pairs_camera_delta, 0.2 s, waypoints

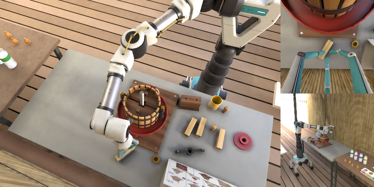R -70 266 985, 3 47 88, 63 68 -38, 18, tips 0 -15 199, 13 8 199, -13 8 199. Base. Camera 1091, -2 -48 -88

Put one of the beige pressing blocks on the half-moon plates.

position x=-4 y=+29 z=+34 rotation rx=-0.5 ry=-0.1 rz=+0.8 grip=-1 thumb thumb_x=+0 thumb_y=+0 thumb_z=+0 index index_x=-1 index_y=+0 index_z=+0 middle middle_x=+0 middle_y=+0 middle_z=+0 | base forward=+0 left=+0 turn_left=+0.0
